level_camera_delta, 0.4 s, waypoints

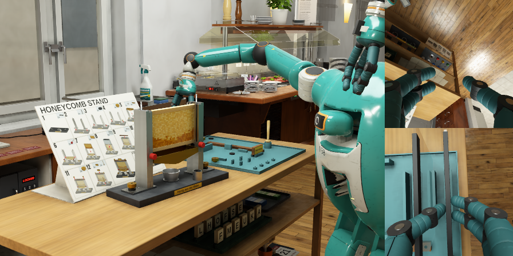R -47 339 1999, -20 94 -29, -82 1 57, 6, tips 0 -13 145, 12 11 147, -12 11 146. L 350 115 1058, -27 96 -2, -3 -3 -100, 38, tips 0 28 146, 12 -27 146, -12 -27 147. Base. Camera 480, 0 19 98, 100 0 0

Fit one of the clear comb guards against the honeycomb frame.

R500500500499500500494t500521490i500483493m500484493 L500500500500500500499t500500500i500500500m500500500 B500500500
